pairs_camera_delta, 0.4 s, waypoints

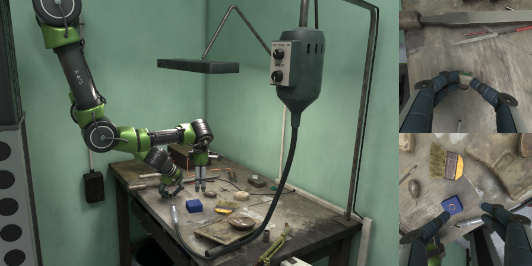R 4 198 1296, -1 97 25, -1 25 -97, 56, tips 0 -37 146, 12 36 147, -12 36 147. L -126 267 1474, -11 75 65, 97 -5 22, 17, tips 0 15 144, 12 -18 147, -12 -19 145. Base. Camera 645, 1 -97 -25

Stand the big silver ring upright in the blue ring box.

R: position x=+0 y=+0 z=+1 rotation rx=-0.1 ry=+0.0 rz=+0.1 grip=+1 thumb thumb_x=+0 thumb_y=+0 thumb_z=+0 index index_x=+0 index_y=+0 index_z=+0 middle middle_x=+0 middle_y=+0 middle_z=+0 | L: position x=+7 y=-3 z=+1 rotation rx=-4.6 ry=-8.8 rz=+0.3 grip=-15 thumb thumb_x=+0 thumb_y=-22 thumb_z=-11 index index_x=+0 index_y=+25 index_z=-11 middle middle_x=+0 middle_y=+15 middle_z=-5 | base forward=+0 left=+0 turn_left=+0.0
